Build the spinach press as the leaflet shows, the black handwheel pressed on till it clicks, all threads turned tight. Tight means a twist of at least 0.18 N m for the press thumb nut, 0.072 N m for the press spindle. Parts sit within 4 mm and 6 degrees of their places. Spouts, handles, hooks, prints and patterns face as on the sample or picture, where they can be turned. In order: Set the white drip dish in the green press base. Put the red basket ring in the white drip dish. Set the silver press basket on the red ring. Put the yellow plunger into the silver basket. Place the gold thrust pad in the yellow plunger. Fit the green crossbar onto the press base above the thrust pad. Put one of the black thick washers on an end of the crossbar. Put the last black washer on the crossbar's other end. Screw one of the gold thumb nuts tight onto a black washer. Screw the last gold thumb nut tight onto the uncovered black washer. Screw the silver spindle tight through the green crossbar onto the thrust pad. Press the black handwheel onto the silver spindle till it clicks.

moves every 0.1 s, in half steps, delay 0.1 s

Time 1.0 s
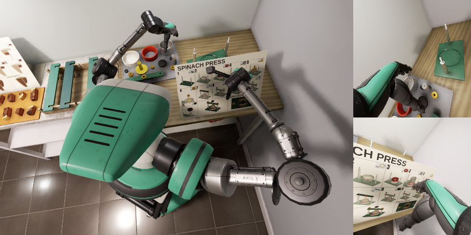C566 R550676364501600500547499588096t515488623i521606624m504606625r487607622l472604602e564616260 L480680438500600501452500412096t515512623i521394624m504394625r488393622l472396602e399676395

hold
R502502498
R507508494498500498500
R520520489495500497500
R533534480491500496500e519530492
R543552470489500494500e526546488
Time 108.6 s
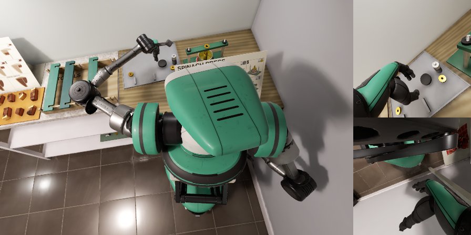C566 R580766302557544430480589540096t515488623i521606624m504606625r487607622l472604602e607704263 L453699430500600501504501400038t515478624i524425625m506425625r490460566l479461559e394656344

L399540490t500502501i500501500m500500501r500500501l500500501
L399538490i500499500m500498501r500500501
L398542490500498500500t499512502
L398540490m500498500
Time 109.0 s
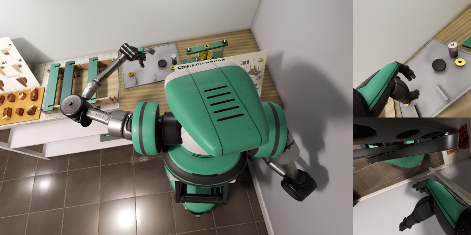C566 R580766302557544430480590540096t515488623i521606624m504606625r487607622l472604602e607704263 L435707428499600500504500400036t515478624i523427625m506426625r490460566l479461560e389658333

L401542491
L419548493
L440552494500498500500
L468546496
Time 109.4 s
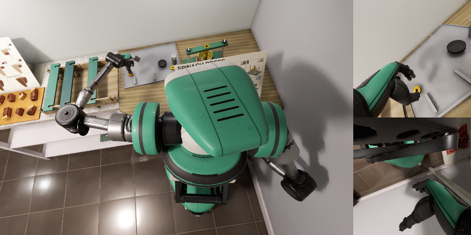C566 R580766302557544430480589540096t515488623i521606624m504606625r487607622l472604602e607704263 L414718426500600500505500400040t515481624i523426625m506426625r490460566l479461560e387659322

L486534499
L498518501
L500506500
hold
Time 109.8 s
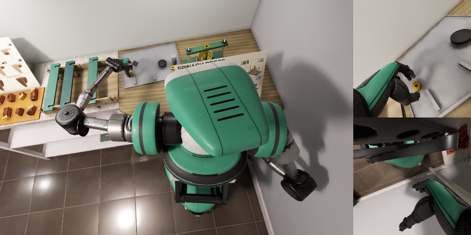C566 R580766302557544430480589540096t515488623i521606624m504606625r487607622l472604602e607704263 L413723426499600500505500400040t515481624i523426625m506426625r490460566l479461560e387659322

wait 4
L502498500
hold
hold
hold
L498508500
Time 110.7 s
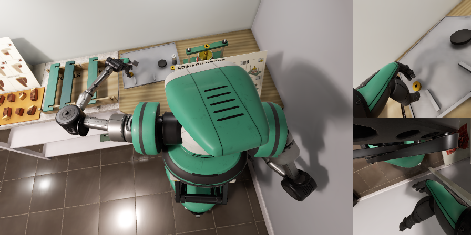C566 R580766302557544430480589540096t515488623i521606624m504606625r487607622l472604602e607704263 L413722426499600501506501400040t515481624i523426625m506426625r490460566l479461560e387659322

L498518500499502498500t500497500i500502500m500503500
L498524500t500491500i500508500m500508500
L500522500t500497500i500501500m500501500
L502514500t501491499i500503500m500503499r500500498l500500498
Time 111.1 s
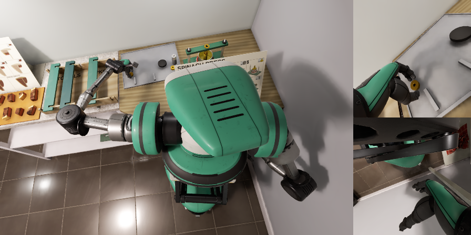C566 R580766302557544430480589540096t515488623i521606624m504606625r487607622l472604602e607704263 L412727426501600500505500400029t515475624i523431625m506431625r490460566l479461560e387660323

L500504500t500498500i500503500m500504500r500500499l500500499
Lt500497500
Lt500502500i500505500r500500501
Lt500496499i500502499m500501499
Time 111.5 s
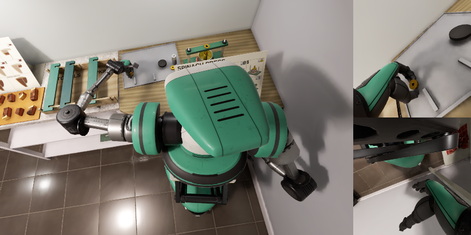C566 R580766302557544430480589540096t515488623i521606624m504606625r487607622l472604602e607704263 L413727426500600500505500400026t515474624i524433625m506433625r490460565l478461559e387660323

Lt501488497i499504499m500504498r500500498l501499498
Lt502480495i499507498m500507497r500500497
Lt502480494l501499497
Li499509497m499508497r500500497
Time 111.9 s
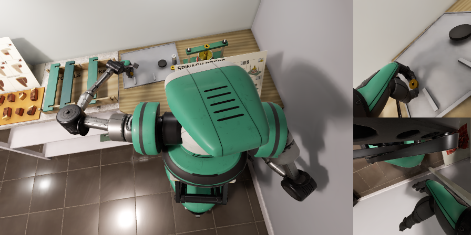C566 R580766302557544430480589540096t515488623i521606624m504606625r487607622l472604602e607704263 L412727425500600500505500400022t515471624i524434625m507434625r490460563l479460557e387660323

Lt501482495i499510497m499509497r500500497l500500498
L500494502t501483495l500500498
L500484500r500500497l500500498
L500470500500494500500
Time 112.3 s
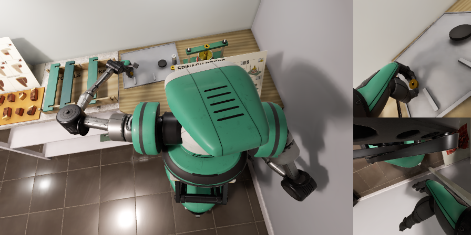C566 R580766302557544430480590540096t515488623i521606624m504606625r487607622l472604602e607704263 L412726426501600500505500400022t515471624i524434625m506435625r490460560l479460554e387660323

L500456500500484500500r500499497l500499498
L500448500500474500500
L500450500500468500500
L500456498500466502500r500499498l500499498
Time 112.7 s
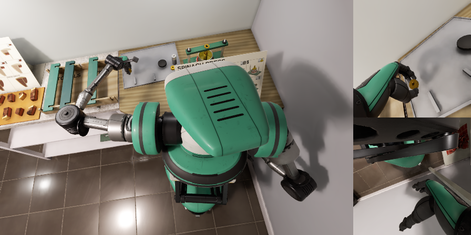C566 R580766302557544430480589540096t515488623i521606624m504606625r487607622l472604602e607704263 L412716426501600500521500402022t515471624i524434625m506435625r490459558l478459552e387659322

L500458500500464502500
L502460500500468500500
L502466500500474500500r500498499
L500478498500482500500
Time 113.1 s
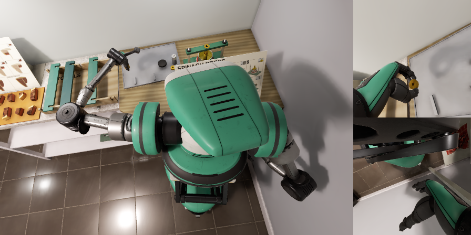C566 R580766302557544430480589540096t515488623i521606624m504606625r487607622l472604602e607704263 L412708426500600500543500410022t515471624i524434625m506435625r490458556l478458551e387658325

hold
L500498500
hold
hold
R500494500 L500492500
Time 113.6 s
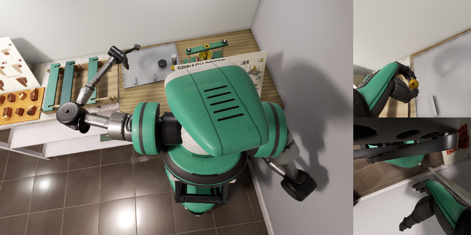C566 R580766302557544430480589540096t515488623i521606624m504606625r487607622l472604602e607704263 L412707426500600500546500411022t515471624i524434625m506435625r490457556l478458551e387658326

R500482500e504486501 L500478498e500486500
R500464500502500500500e506470501 L500460498e500472498
R500452500e508462502 L500446498e502464499
R500448498e507464504 L500448498e502470500
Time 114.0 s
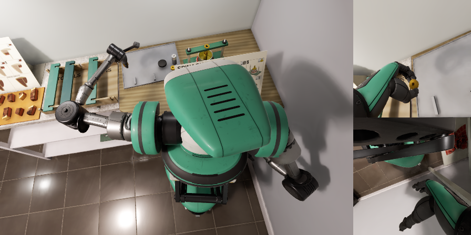C566 R580762302557544431480589541096t515488623i521606624m504606625r487607622l472604602e607701263 L412703426500600500546500411022t515471624i524434625m506435625r490457556l478458551e387656326

R500456500e505466503 L500458500e502474500
R500464500498500500500e503466505 L501470502e504476501
R500476500e502468507 L500482502500498500500e504480501
R500490498e503482505 Le502496500
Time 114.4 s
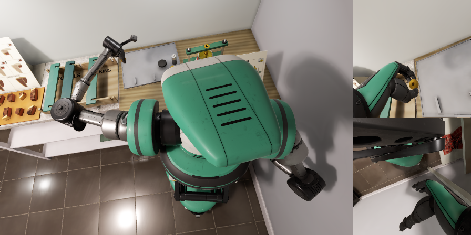C566 R580751302557544430480589540096t515488623i521606624m504606625r487607622l472604602e609692264 L413693426500600500546500411022t515471624i524434625m506435625r490457556l478458551e388649326

hold
hold
L500496502
hold
